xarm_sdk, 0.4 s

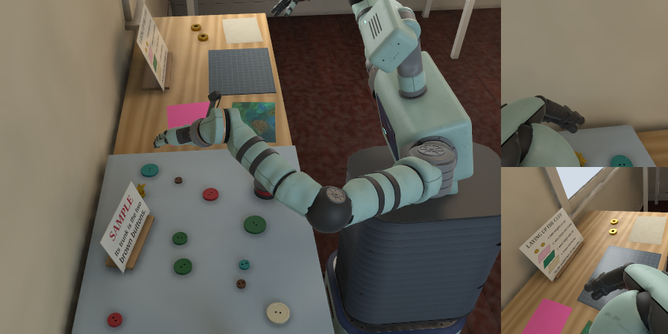R 403 -345 326, 74 41 -54, 24 -90 -36, 81, tips 13 -10 103, 18 89 104, 3 90 105. L 698 59 204, 11 -71 -70, -98 -19 4, 81, tips 13 10 103, 18 -89 104, 3 -90 105. Base. Camera 579 1051 994, -4 -74 -67, -100 7 -1
right.set_servo_cartesian([402.5, -344.8, 326.1, -146.6, -49.6, -11.9])
right.set_gripper_position(850)
right.move_thumb(12.6, -10.3, 103.3)
right.move_index(17.8, 89.0, 104.3)
right.move_middle(3.4, 89.6, 105.3)
left.set_servo_cartesian([697.8, 59.5, 203.8, 176.9, -45.8, -76.6])
left.set_gripper_position(850)
left.move_thumb(12.7, 10.4, 103.3)
left.move_index(17.8, -89.1, 104.3)
left.move_middle(3.4, -89.5, 105.2)
base.move(0.0, 0.0, 0.0)

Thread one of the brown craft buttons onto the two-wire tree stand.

right.set_servo_cartesian([402.5, -344.4, 326.4, -146.6, -49.7, -11.8])
left.set_servo_cartesian([707.8, 53.7, 200.9, 179.8, -43.8, -77.2])
left.move_thumb(12.7, 10.2, 103.3)
left.move_index(17.8, -89.0, 104.3)
left.move_middle(3.4, -89.4, 105.3)
base.move(0.0, -0.1, 0.0)
